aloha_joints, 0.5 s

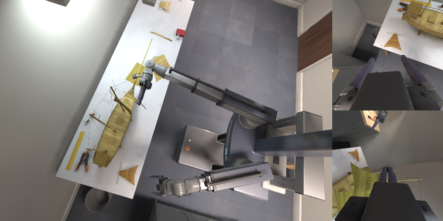R joints 7 157 171 81 -98 -163, 768 -27 1220, -2 99 -16, 31 15 94, 5. L joints 25 5 15 0 -58 0, 545 401 1056, 48 22 -85, 42 -91 0, 80. Torso joints 768. Camera 616 235 2077, -2 -30 -96, -96 -27 10
[0.438, 0.005, 0.015, 0.004, -1.010, -0.001, 1.00, 0.127, 0.157, 0.171, 1.413, -1.716, -2.850, 0.06, 0.768]

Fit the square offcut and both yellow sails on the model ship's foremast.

[0.439, 0.005, 0.015, 0.005, -1.010, -0.002, 1.00, 0.148, 0.198, 0.212, 1.481, -1.753, -2.929, 0.00, 0.768]
